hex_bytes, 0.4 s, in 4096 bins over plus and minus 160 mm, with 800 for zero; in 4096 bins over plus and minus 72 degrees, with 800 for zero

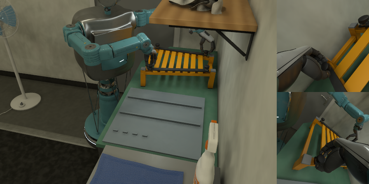R 67 703 1309, 0 100 -1, 57 1 82, 30, tips 15 23 124, 24 69 125, 6 69 125. L 452 702 1506, 0 100 0, -92 0 39, 30, tips 15 -24 124, 24 -70 125, 6 -69 125. Base. Camera 852, 0 57 82, 100 1 0

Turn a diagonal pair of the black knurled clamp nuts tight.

7FF80E8047F2805451C8B7FD8477FB8007C27FE8027B47FE8098077FE7FB7FB452C8D8027CD7FF7FF83D7FF8008417FF800800800
